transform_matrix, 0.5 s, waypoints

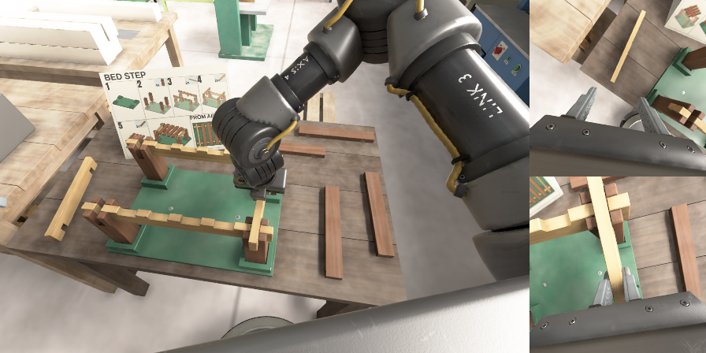R 467 -69 179, 33 -10 -94, -31 -95 0, 18. L 478 534 256, 34 3 -94, 8 -100 0, 72. Base. Head -10 53. Camera 123 -12 698, 59 -10 -80, -17 -98 0
right matrix: 0.893 -0.312 0.325 0.467 -0.295 -0.950 -0.103 -0.069 0.341 -0.004 -0.940 0.179; gripper: 0.018
left matrix: 0.936 0.082 0.341 0.478 0.078 -0.997 0.027 0.534 0.342 0.002 -0.940 0.256; gripper: 0.072
base: 0.000 0.000 0.000
head: -0.175 0.926

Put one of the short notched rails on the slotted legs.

right matrix: 0.893 -0.309 0.326 0.467 -0.292 -0.951 -0.103 -0.069 0.342 -0.003 -0.940 0.166; gripper: 0.000
left matrix: 0.936 0.082 0.342 0.478 0.077 -0.997 0.027 0.534 0.343 0.001 -0.939 0.257
